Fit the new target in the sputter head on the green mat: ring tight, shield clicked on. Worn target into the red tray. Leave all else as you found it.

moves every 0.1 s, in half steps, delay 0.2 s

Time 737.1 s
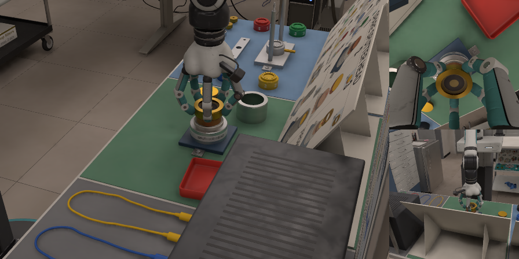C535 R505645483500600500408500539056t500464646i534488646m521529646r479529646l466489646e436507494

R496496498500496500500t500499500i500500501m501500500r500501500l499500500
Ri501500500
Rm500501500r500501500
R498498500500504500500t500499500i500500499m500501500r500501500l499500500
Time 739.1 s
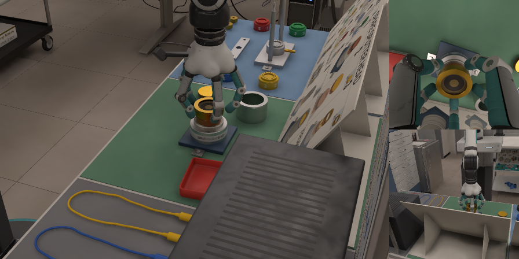C535 R505645483500600500593500538068t500458646i540487647m524534646r475533646l461487647e437507494

R498498498500606500500
R498496498500606500500
R498498500500606500500
R498498498500606498500
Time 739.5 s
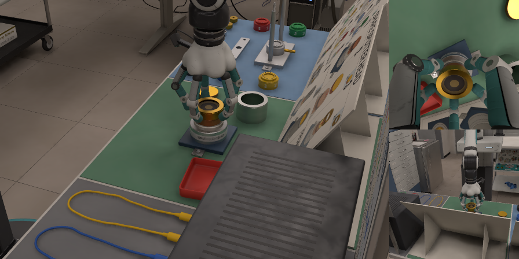C535 R505645483499600500592500461068t500458646i540487647m524534646r475533646l460487647e437507494

R498498498500606498500
R496498498500606500500
R496498500500602500500
R498498500500586500500
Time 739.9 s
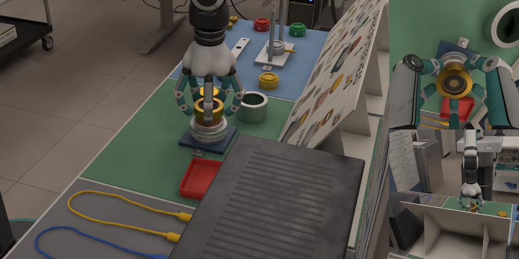C535 R505645483500600500538500408068t500458646i540487647m524534646r475533646l460487647e436507494

R498498500500566498500
R498498498500538498500
hold
hold
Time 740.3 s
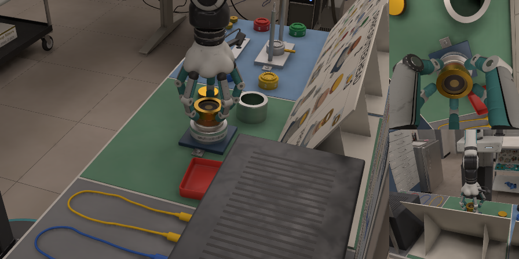C535 R505645484500600500482500402068t500458646i540487647m524534646r475533646l460487647e436507494

hold
R498498498500502500500t500503500i497501500m499498500r502498500l504501500
R498498498500506500500t500504500i495502500m498496500r503497500l505502500
Rt500504500r503497500l505502500
